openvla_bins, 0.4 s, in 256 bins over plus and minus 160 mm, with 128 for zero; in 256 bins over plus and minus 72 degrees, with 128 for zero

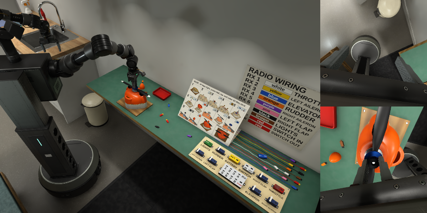R -190 -157 1527, 0 72 69, -27 67 -69, 24. L -886 -464 1673, 0 72 69, 99 -7 8, 110. Base. Camera 1113, 0 -72 -69

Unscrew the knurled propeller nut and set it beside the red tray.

128 127 127 128 67 70 33 128 128 128 128 128 128 255 128 128 128
